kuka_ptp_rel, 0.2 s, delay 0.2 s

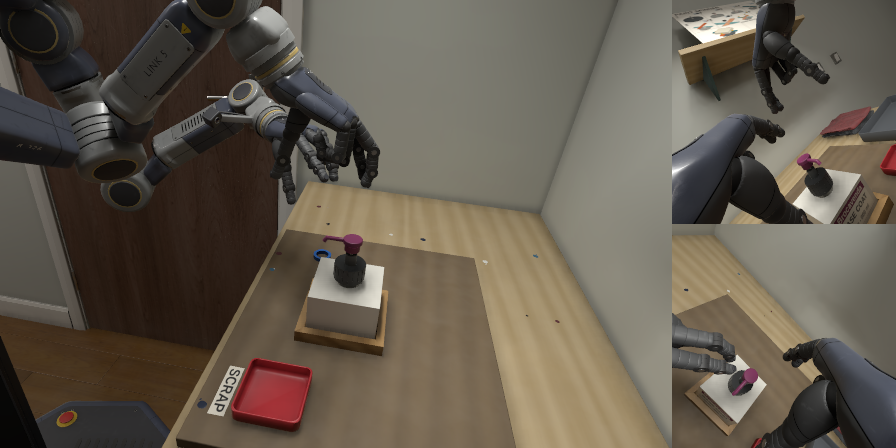R joints -54 68 45 95 -52 -98 -16, 536 -58 291, 0 0 -100, 100 0 0, 96, tips 15 -12 123, 24 105 124, 6 106 125, -10 40 66, -21 39 60. L joints 13 21 -9 101 67 -71 -46, 523 50 220, 33 -58 -75, -47 59 -66, 96, tips 15 12 123, 23 -106 124, 6 -106 125, -10 -40 66, -21 -39 60. Torso joints 590. Base. Camera 500 -583 514, 10 86 -49, 99 -7 8

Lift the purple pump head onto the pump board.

L: PTP_REL {A1 3.89, A2 1.47, A3 -5.54, A4 -1.67, A5 0.53, A6 0.75, A7 -1.00}
